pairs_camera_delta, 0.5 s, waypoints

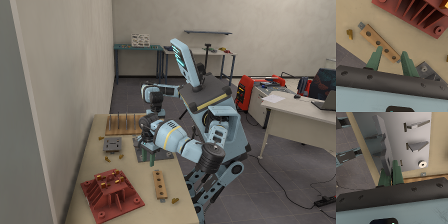R -81 101 1504, -5 91 41, -97 6 -24, 6. L -95 237 1133, -5 92 39, -70 -31 64, 44. Base. Camera 1677, 5 -92 -40

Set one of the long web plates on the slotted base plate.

R: position x=+6 y=+66 z=+1 rotation rx=-0.1 ry=-0.5 rz=-0.2 grip=-6 | L: position x=+0 y=+0 z=+0 rotation rx=+0.0 ry=+0.0 rz=+0.1 | base forward=+0 left=+0 turn_left=+0.0
